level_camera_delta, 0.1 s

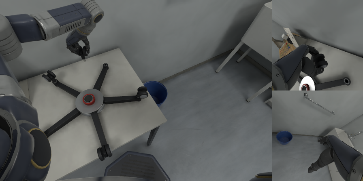R 488 257 288, 0 100 0, 16 0 99, 96, tips 15 -12 123, 21 106 124, 4 106 125, -13 107 122, -28 104 102. L -276 470 530, 0 100 0, 100 0 -5, 41, tips 15 -18 124, 24 -74 125, 6 -74 126, -10 -42 56, -22 -41 51. Base. Head 9 58. Camera 641, 0 85 53, 100 0 0

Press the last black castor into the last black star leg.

R500500500500500500500 L500500501500500500485t504458485i497523494m499523492r500500500l500500500 B504502453
